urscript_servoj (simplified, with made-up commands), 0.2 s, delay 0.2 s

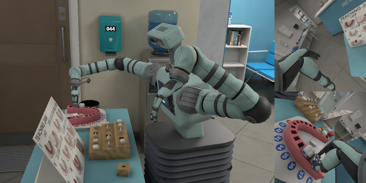R joints 63 85 -62 67 -69 85 70, 519 -460 70, 0 0 -100, 31 95 0, 18, tips 13 16 104, 12 57 106, 6 38 52. L joints 122 132 -67 127 140 -123 93, 318 448 360, 0 -1 -100, -86 -50 0, 81, tips 13 10 103, 18 -89 104, 3 -90 105. Torso joints 183. Base. Camera 669 1290 736, -28 -91 -32, -96 28 3
right: servoj([1.0981, 1.4920, -1.0833, 1.1765, -1.1991, 1.4780, 1.2147])
right: rq_move(197)
right: set_thumb([0.013, 0.016, 0.104])
right: set_index([0.012, 0.057, 0.106])
right: set_middle([0.006, 0.038, 0.052])
left: servoj([2.1265, 2.2976, -1.1666, 2.2148, 2.4353, -2.1474, 1.6282])
left: rq_move(0)
left: set_thumb([0.013, 0.010, 0.103])
left: set_index([0.018, -0.089, 0.104])
left: set_middle([0.003, -0.090, 0.105])
set_torso([0.183])
set_base([0.000, 0.000, 0.0000])

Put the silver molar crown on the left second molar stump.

right: servoj([1.1580, 1.5167, -1.0726, 1.2506, -1.2327, 1.5017, 1.2936])
right: rq_move(155)
right: set_thumb([0.013, 0.009, 0.104])
right: set_index([0.013, 0.068, 0.106])
right: set_middle([0.006, 0.038, 0.059])
left: servoj([2.1271, 2.2986, -1.1677, 2.2143, 2.4346, -2.1466, 1.6265])
set_base([0.000, 0.000, 0.0002])
